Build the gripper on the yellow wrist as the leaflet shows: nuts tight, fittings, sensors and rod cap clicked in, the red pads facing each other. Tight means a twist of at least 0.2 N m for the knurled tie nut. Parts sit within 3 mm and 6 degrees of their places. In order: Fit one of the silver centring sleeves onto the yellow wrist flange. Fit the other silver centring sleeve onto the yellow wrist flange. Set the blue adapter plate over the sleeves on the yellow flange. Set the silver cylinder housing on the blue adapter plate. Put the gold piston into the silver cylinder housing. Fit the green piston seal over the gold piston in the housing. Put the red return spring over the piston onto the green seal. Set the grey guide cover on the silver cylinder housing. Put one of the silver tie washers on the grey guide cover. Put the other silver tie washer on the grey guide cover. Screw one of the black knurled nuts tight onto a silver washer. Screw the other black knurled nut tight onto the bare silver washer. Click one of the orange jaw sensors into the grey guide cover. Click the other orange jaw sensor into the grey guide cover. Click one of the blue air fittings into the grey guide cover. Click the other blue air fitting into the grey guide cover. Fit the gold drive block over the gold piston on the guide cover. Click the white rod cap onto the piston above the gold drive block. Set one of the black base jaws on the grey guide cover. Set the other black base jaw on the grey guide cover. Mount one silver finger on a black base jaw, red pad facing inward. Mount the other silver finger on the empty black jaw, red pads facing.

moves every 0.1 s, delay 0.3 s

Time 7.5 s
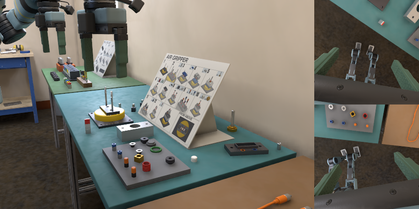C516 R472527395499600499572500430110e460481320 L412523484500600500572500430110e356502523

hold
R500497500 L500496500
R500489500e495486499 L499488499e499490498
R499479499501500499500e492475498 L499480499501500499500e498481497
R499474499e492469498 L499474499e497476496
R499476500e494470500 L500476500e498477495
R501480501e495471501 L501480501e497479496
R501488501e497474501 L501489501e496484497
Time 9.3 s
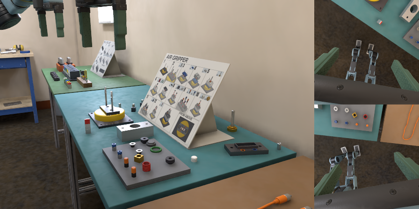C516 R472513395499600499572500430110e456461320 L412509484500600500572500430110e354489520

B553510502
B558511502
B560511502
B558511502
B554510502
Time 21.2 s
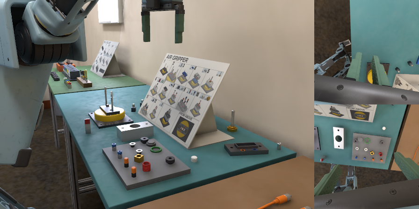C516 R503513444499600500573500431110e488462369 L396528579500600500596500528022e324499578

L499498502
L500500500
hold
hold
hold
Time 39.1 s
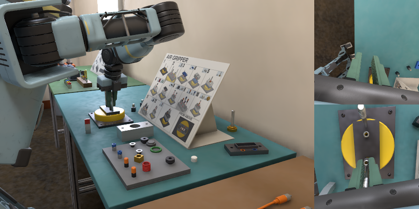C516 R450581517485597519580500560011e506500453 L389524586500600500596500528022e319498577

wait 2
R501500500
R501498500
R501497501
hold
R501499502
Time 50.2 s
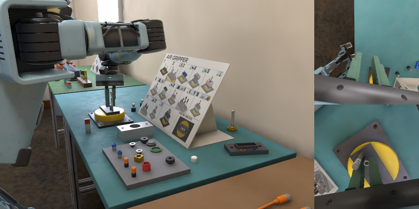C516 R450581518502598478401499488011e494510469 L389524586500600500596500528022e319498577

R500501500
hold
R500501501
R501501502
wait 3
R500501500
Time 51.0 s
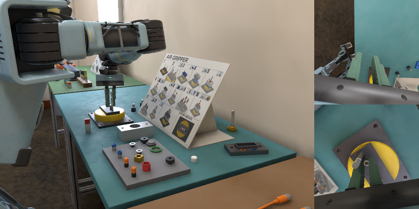C516 R451581518502598478401499488011e494510469 L389524586500600500596500528022e319498577

hold
R500501499
hold
hold
hold
R500503500
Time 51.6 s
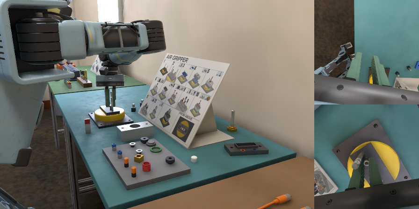C516 R451582518502598478401499488011e494510469 L389524586500600500596500528022e319498577

R500506500
R500507500
R500505500
hold
R500501500
hold
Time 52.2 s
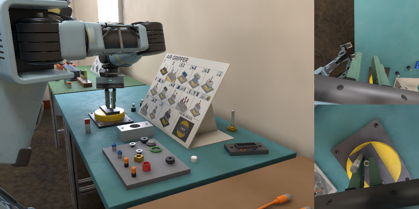C516 R451584518502598478401499488011e494512469 L389524586500600500596500528022e319498577

hold
R500501500500500500514
R500501500500500500511
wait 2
R500500500
hold
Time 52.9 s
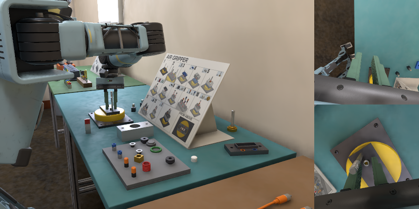C516 R450584518502598478401499488022e494512469 L389524586500600500596500528022e319498577

R500495500
R500486500
R500474500e502483498
R499463500e502477497
R500454500501500500500e503474495
R501449499501502500500e503472493
R508452493501504501500e508473486
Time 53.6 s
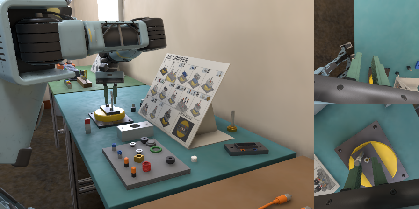C516 R451576518502598478401499488022e494508469 L389524586500600500596500528022e319498577

R519459484501507501500e516477475
R530469475502509500500
R536477470503510500500
R539482468503512500500
R539484468503513499500e521493452
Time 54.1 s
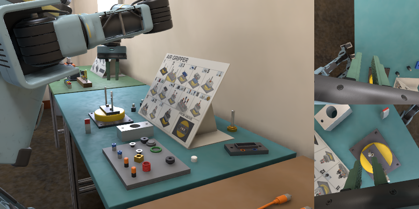C516 R456552514500598481400499496022e499494462 L389524586500600500596500528022e319498577

R539484468503513499500e517491450 L500500500
R539483468503513499500
R539483468503513499500
R539484468503514499500
R540483468503514498500e504499451
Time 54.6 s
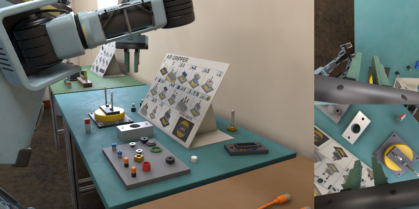C516 R478542496497599488402499519022e512490435 L389524586500600500596500528022e319498577

R540483468503513498500e501500454
R539483468503512498500e499503458
R540483467502512498500e497503460
R538484469502510498500e495501465
R535486472502508499500
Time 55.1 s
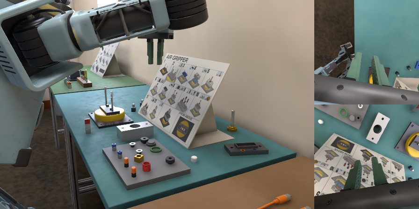C516 R500532479498600496410500543022e515490408 L389524586500600500596500528022e319498577

R528489477501506499500
R520491483500505499500
R512495490500503499500
hold
hold
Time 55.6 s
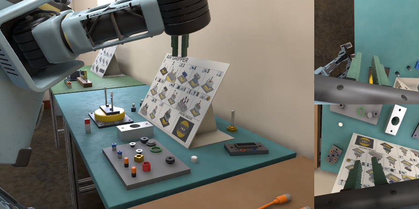C516 R519524463500600500419500558022e513492390 L389524586500600500596500528022e319498577

hold
R500500500
B500500499
B500501493
B500503480
B501505465
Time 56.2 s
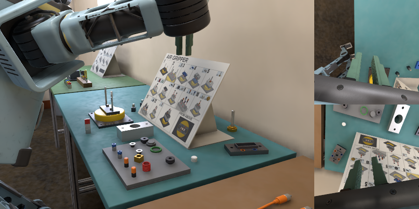C516 R520524463500600500419500559022e513492389 L389524586500600500596500528022e319498577

B501506453
B501507443
B502508435
B502509430
B502510428
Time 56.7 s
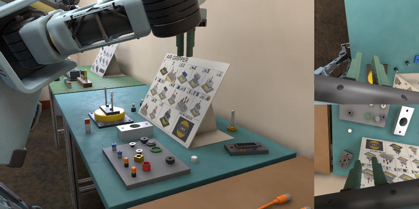C516 R520524450500600500425500566022e506492378 L401524586500600500598500519022e331498584

B502510429
B502509433
B501507442
B501506452
B501505463
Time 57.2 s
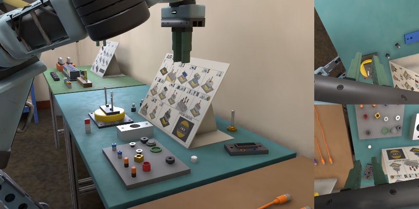C516 R514524417500600500445500584022e481492351 L435524580500600500600500492022e367498596

B501503476
hold
hold
hold
hold
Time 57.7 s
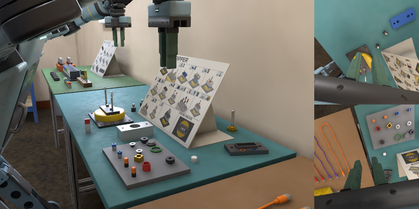C516 R506524398500600500460500592022e462492338 L455524571500600500597500476022e390498598

hold
hold
hold
L507508503500502500540
L515517506500505500540
L524527510500509500540
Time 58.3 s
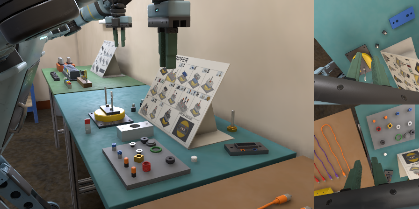C516 R506524398500600500460500592022e462492338 L456524571500600500597500476022e390498598

L529533512500512500530
L532536512500515500500
L533537513500516499500
L532536513501517499500
L532536513501518499500
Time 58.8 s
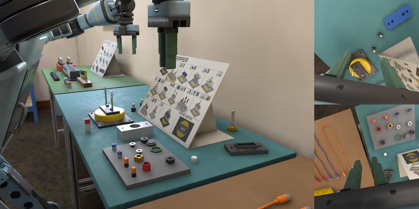C516 R506524398500600500460500592022e462492338 L467537575499600500592500461070e398503597

L532536513500518500500
L532535513500518500500e524509488
L533536513501518499500
L532536513501517499500
L530539512500516499500
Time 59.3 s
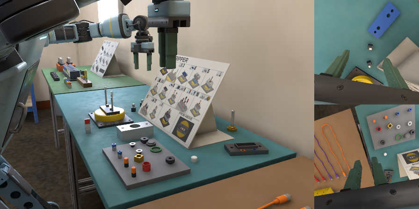C516 R506524398500600500460500592022e462492338 L484557583499600499574500433070e410510591

L527541511500515499500
L518541507501512499500
L510538503501508499500
L504529501
L501519501500501500500
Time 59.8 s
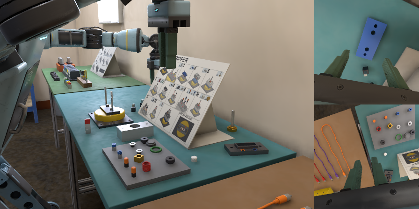C516 R506524398500600500460500592022e462492338 L499576589499600499553500415070e423517583

L500510501
hold
hold
hold
L500507498
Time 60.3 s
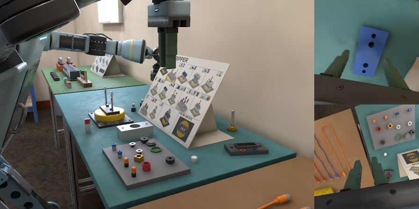C516 R506524398500600500460500592022e462492338 L501590590499600500547500411070e426523579

L500514496
L500516496
L500512498
L500506500
L500501500
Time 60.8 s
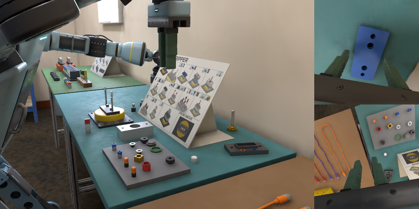C516 R506524398500600500460500592022e462492338 L501594589500600500547500412070e427525578

hold
L500500500
L500500500500500500460
L500500500500500500460
L500500500500500500460
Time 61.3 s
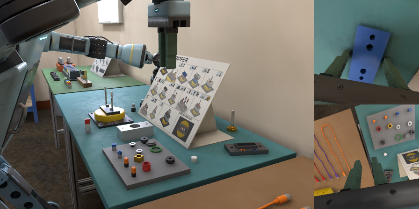C516 R506524398500600500460500592022e462492338 L501596588500600500547500412070e427526578

L500500500500500500490
L500500500500500500490
L500500500500500500490
L500499500
L500491500
L499482499500498500500
L494471494500493499500
L487465487500489500500
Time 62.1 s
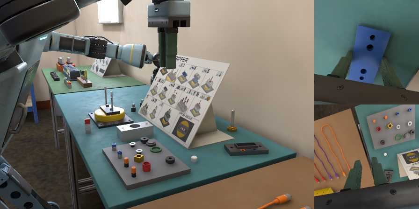C516 R506524398500600500460500592022e462492338 L501596588500600500547500412056e427526578

L479468479500486500500
L473476471499483500500
L471481469499482500500
L471483469499482501500
L472485471499482501500e484492510
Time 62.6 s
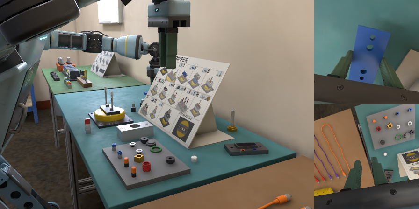C516 R506524398500600500460500592022e462492338 L494581581501600501562500422056e416519587

L474485472500482500500
L475485473500482500500
L475486473499482501500
L476486474499481500500
L476486475499482500500
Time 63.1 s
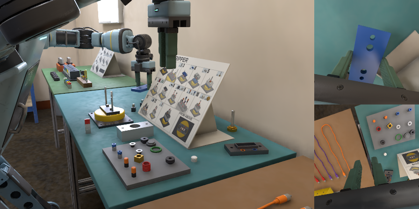C516 R506524398500600500460500592022e462492338 L481573567501600501583500444056e408516592

L476486474499482500500
L476486474500482501500
L476486474500482501500
L476486474499482500500e499492500
L475486473499482500500
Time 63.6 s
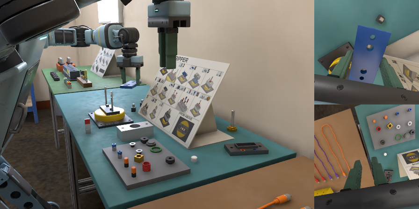C516 R506524398500600500460500592022e462492338 L467565552501600500597499476056e403514595

L474485472500482500500
L473485471500482501500
L472484470499482501500
L470484467499482500500
L469489467500483500500e515489493
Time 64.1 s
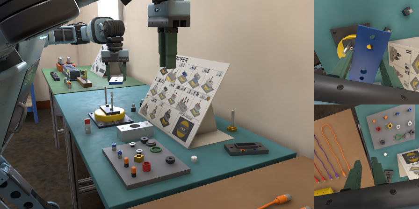C516 R506524398500600500460500592022e462492338 L454558538501600500599499510056e403510595

L476506475500486501500
L486523485499490501500
L494526493499495500500
L498519498500498500500
L500510499
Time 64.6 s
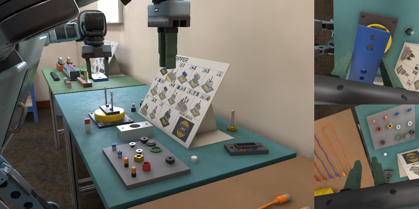C516 R506524398500600500460500592022e462492338 L439553521500600501591499541056e410507592

hold
hold
hold
L511499506
L521500512500501500500
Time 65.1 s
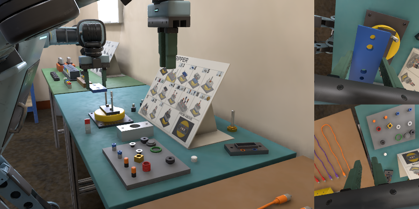C516 R506524398500600500460500592022e462492338 L437562520500600500589500545056e411512591

L524500514
L522501512
L514503508
L505505502
L501504500
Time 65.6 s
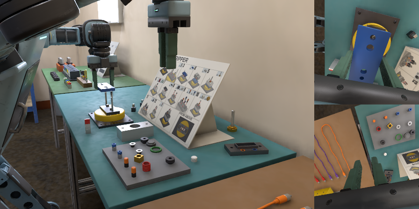C516 R506524398500600500460500592022e462492338 L445562524500600500589500545056e410512592

hold
hold
hold
L499508500e499501501
L499518500e499505500
L500523500
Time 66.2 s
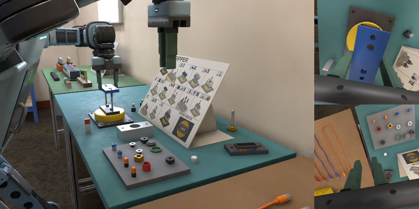C516 R506524398500600500460500592022e462492338 L448564526500600500590500545056e410513592

L500523500
L500522500
L500519500
L500514500
L500509500
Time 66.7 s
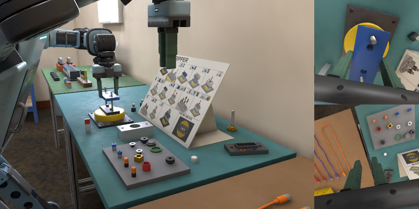C516 R506524398500600500460500592022e462492338 L448573526500600500590500545056e409517592

L500504500
hold
hold
L500502500
L500504500
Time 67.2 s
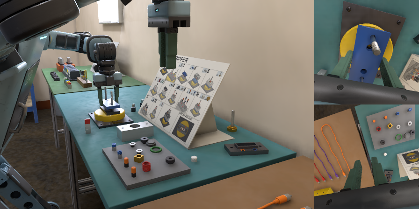C516 R506524398500600500460500592022e462492338 L448581526500600500589500545056e409521591

L500503499
hold
L499500500
L499500501
L500499501
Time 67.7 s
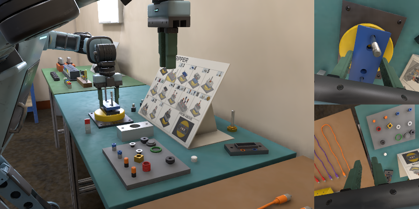C516 R506524398500600500460500592022e462492338 L448582526500600500589500545056e409521591

L501499500
L500499500
L499499499
hold
L501500500
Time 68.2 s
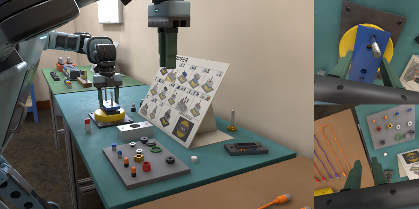C516 R506524398500600500460500592022e462492338 L448582526500600500590500545056e409522591

L501502500
L500504500
L499505500
L500504500
L500502500
